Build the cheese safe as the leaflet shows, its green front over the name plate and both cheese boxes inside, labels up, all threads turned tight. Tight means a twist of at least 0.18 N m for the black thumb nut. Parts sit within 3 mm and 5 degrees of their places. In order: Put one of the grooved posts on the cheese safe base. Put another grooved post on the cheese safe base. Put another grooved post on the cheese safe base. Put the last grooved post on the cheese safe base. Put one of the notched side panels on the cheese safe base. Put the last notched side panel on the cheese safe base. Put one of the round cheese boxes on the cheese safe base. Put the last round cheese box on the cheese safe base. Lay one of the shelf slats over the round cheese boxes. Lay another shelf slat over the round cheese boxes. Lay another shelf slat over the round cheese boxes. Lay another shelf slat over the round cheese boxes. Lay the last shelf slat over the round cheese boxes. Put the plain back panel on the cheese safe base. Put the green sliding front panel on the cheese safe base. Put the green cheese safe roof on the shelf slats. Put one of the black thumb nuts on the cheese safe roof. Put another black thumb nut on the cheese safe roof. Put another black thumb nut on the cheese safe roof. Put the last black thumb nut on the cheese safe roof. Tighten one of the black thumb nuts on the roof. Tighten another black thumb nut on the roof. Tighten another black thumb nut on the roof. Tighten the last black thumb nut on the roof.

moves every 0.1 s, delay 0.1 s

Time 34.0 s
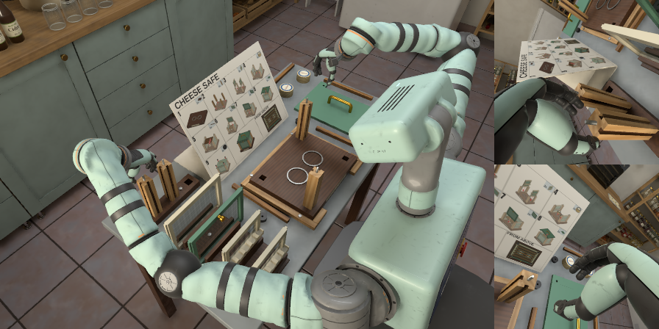C549 R556653476500600500454500589041t513513604i520566605m505566605e641624464 L432672400480597516439500421042t513488604i520434605m505434605e467660326

hold
hold
L501499500
hold
hold
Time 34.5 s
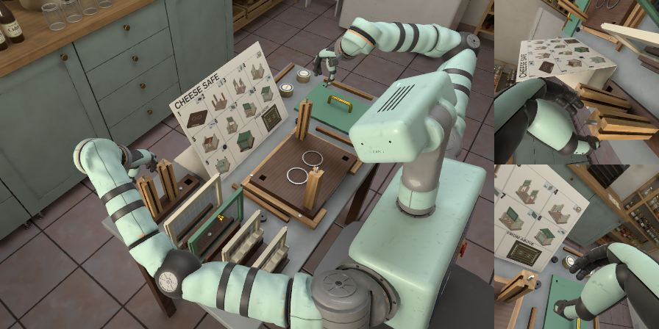C549 R556653476500600500454500589041t513513604i520566605m505566605e641624464 L432673400480597516439500421042t513488604i520434605m505434605e467660326

hold
L501507498500499501500
L501516498
L501520498
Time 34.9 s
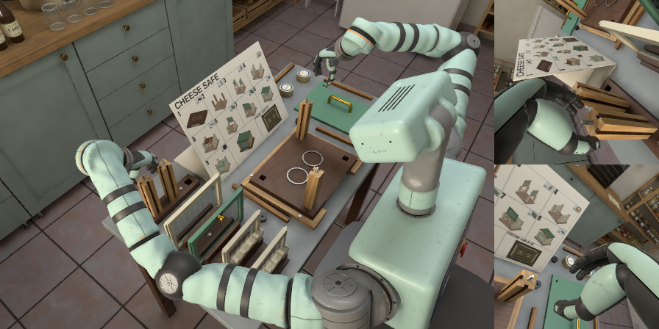C549 R556653476500600500454500589041t513513604i520566605m505566605e641624464 L432674400479597515440499420042t513488604i520434605m505434605e467661326

L501522498
L501519499
L501515499
L501508499
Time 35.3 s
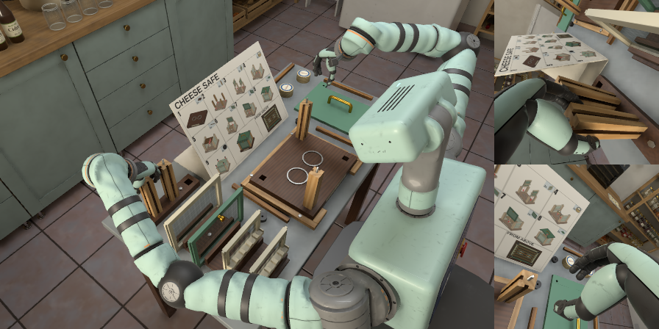C549 R556653476500600500454500589041t513513604i520566605m505566605e641624464 L432684400479597515440499420042t513488604i520434605m505434605e467667324

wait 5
L501498498
hold
hold
hold
L501500499t500493500i500506500m500505500
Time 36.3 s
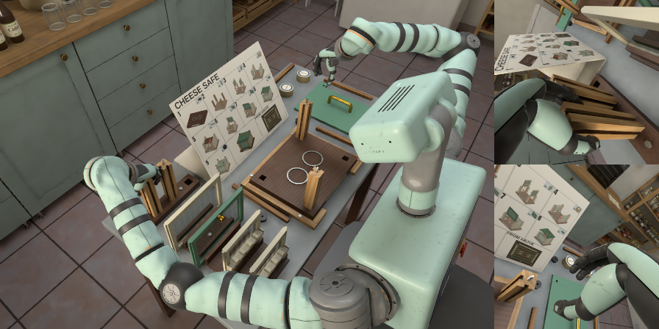C549 R556653476500600500454500589041t513513604i520566605m505566605e641624464 L432686399479597515440499420042t513488604i520434605m505434605e468669324

L502501499501500499500t500488500i500511500m500511500
Lt500487500i500512500m500512500
L501500499t500498500i500501500m500501500
Lt500494498i499502499m500501499
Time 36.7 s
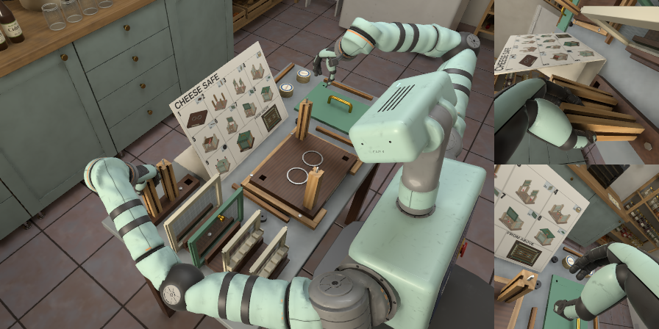C549 R556653476500600500454500589041t513513604i520566605m505566605e641624464 L432687400480597516440501420025t513480605i520442606m505442606e468669323

Lt501487496i499504498m500503497
Lt501486496i499506498m500506497
L500497499t501486497i499508499m500507498
L501489499t501487497i499508499
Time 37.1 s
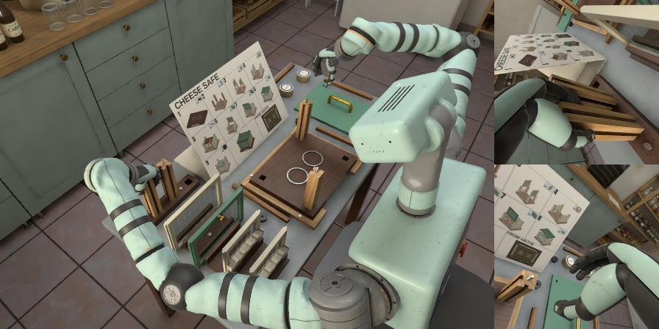C549 R556653476500600500454500589041t513513604i520566605m505566605e641624464 L432687400480597516440501420024t513478604i520442605m505441604e468669323

L502480499
L507472498500497500500
L514466497500494500500
L525462497500489500500
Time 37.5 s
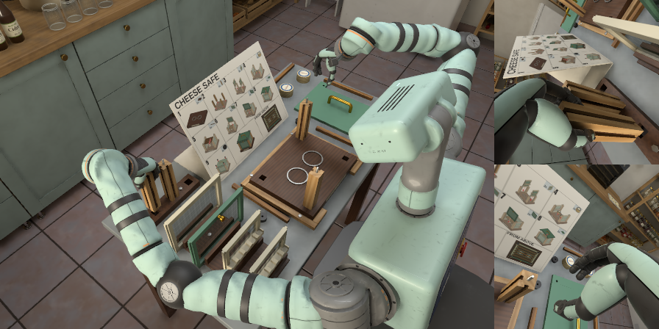C549 R556653476500600500454500589041t513513604i520566605m505566605e641624464 L434678399479597515442500418023t513478604i520442605m506442605e467666323

L536460498500483500500
L542458498500480500500
L544457500500479499500
L543457503500479499500e499473502
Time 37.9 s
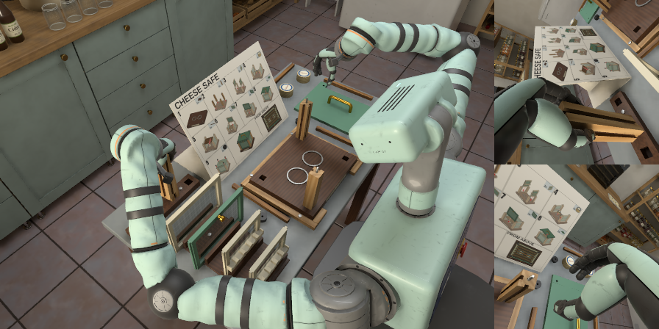C549 R556653476500600500454500589041t513513604i520566605m505566605e641624464 L449661399475596509465500406023t513478604i520442605m506442605e465660316

L540460504500480499500
L537471506500481499500
L536482508501481499500
L542490511501478499500
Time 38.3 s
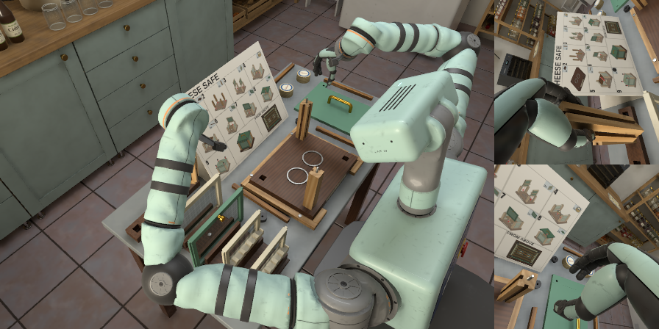C549 R556653476500600500454500589041t513513604i520566605m505566605e641624464 L466647402474597501496500400023t513478604i520442605m506442605e465646318

L547496515500475500500
L544500517500476500500
L538504518501478499500
L533516518501481499500
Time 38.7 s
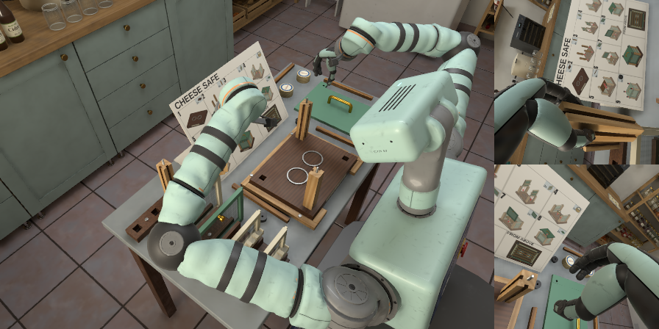C549 R556653476500600500454500589041t513513604i520566605m505566605e641624464 L485646409475596492531500405023t513478604i520442605m506442605e469632327

L531528518500482499500e516494534
L531535520500480499500
L532538524501479500500
L533539526501480500500
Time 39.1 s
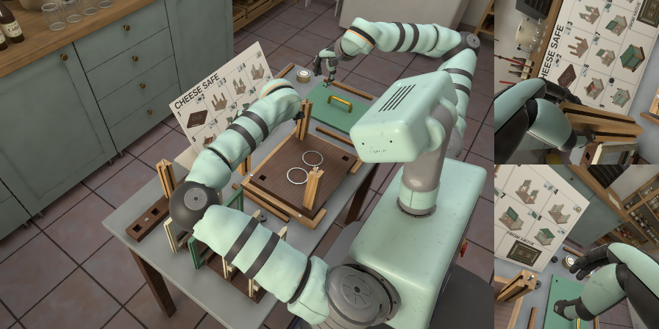C549 R556653476500600500454500589041t513513604i520566605m505566605e641624464 L499660418479597484558499419023t513478604i520442605m506442605e477626342

L531536525501481500500
L524529521501484500500
L517521516501489500500e523511526
L509511508501494499500
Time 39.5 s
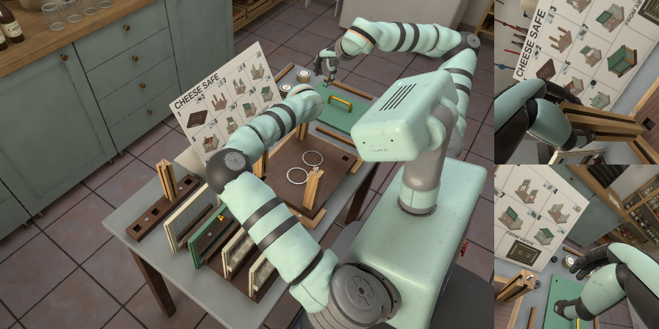C549 R557653476500600500454500589041t513513604i520566605m505566605e641624464 L510675429483596479577500437023t513478604i520442605m506442605e491625360

hold
hold
hold
L500502498502500500500
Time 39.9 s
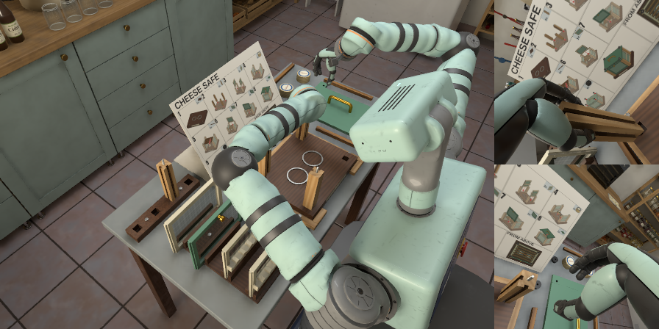C549 R556653476500600500454500589041t513513604i520566605m505566605e641624464 L512677430485597479579500439023t513478604i520442605m506442605e494627363

L500506497503499500500
L499508497
L499508498501500500500
L500508499
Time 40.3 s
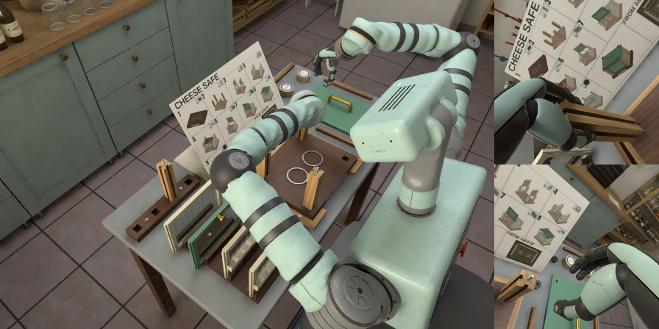C549 R556653476500600500454500589041t513513604i520566605m505566605e641624464 L511681430485597482580501440023t513478604i520442605m506442605e493628363

L501508499
L501506498
L500503498
L500501498
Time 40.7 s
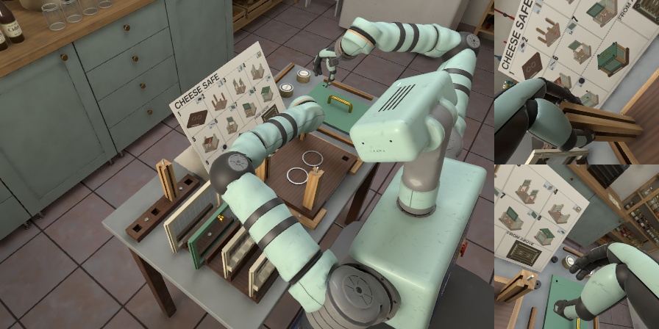C549 R556653476500600500454500589041t513513604i520566605m505566605e641624464 L512684430485597482580502440023t513478604i520442605m506442605e493631364

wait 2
Lt502490498i500505499m499504499
Lt501497500i500502500m500502500
L500498499t500501500i500499500m500499500
Lt500501500i500499500
Lt500501500i500498500m500498500
Lt500502500i500497500m500497500
Lt500506500i500494500m500494500
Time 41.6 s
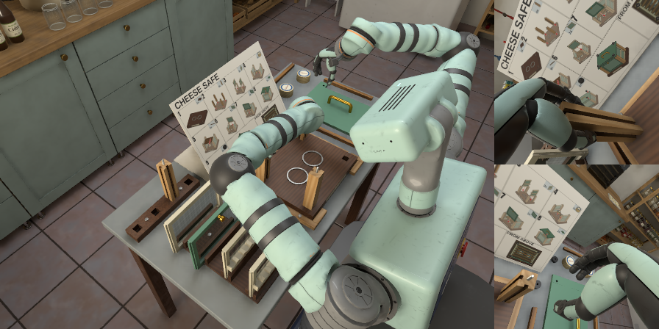C549 R556653476500600500454500589041t513513604i520566605m505566605e641624464 L511685430485597482580502440027t513481605i520440606m505440605e493631364

Lt500508500i500494500m500494500
Lt500506500
hold
hold
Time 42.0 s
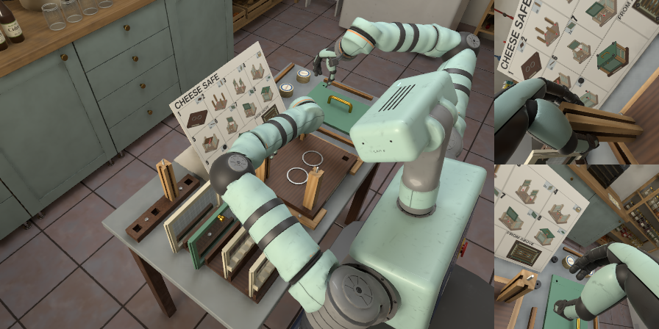C549 R556653476500600500454500589041t513513604i520566605m505566605e641624464 L511685430485597482580502440040t512487605i520434606m505434605e493631364

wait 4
L500498498
L500496498
L500488498
L500479499
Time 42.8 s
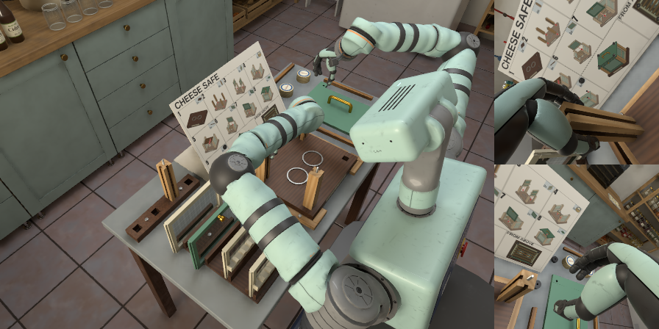C549 R556653476500600500454500589041t513513604i520566605m505566605e641624464 L511684430485597482580502440042t512488605i520434606m505433605e492631363

L500470498
L498464498e501484494
L490467496501500500500e495490491
L479474493502500499500
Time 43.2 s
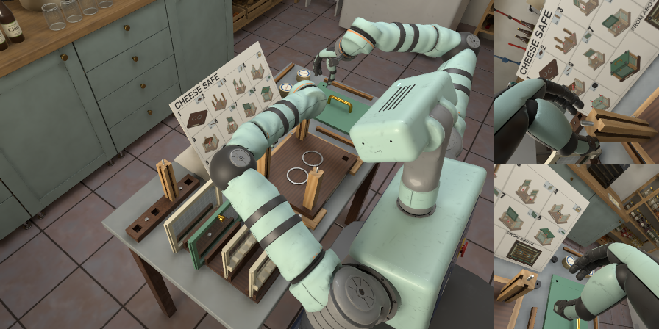C549 R557653476500600500454500589041t513513604i520566605m505566605e641624464 L510671430485597483580502440042t512488605i520434606m505433605e493624362

L467485490502500498500
L458495488503500497500
L449499487504500497500
L443500485504500497500
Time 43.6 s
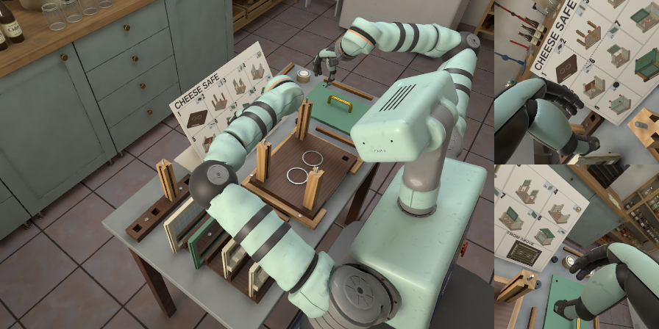C549 R556653476500600500454500589041t513513604i520566605m505566605e641624464 L495666426488598487580501440042t512488605i520434606m505433605e484624353

L441500484504500497500
L441500484505501497500e476527469
L441500485505501496500
L441501485504500496500
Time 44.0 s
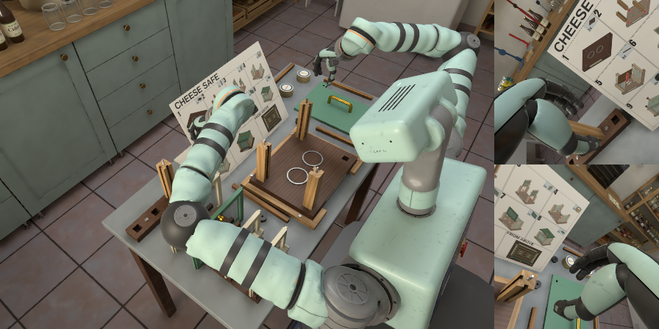C549 R556653476500600500454500589041t513513604i520566605m505566605e641624464 L469667420494600493579501439042t512488605i520434606m505433605e472634338

L447502486504500497500
L455504487504500498500
L467509490503500499500
L477513493502500499500
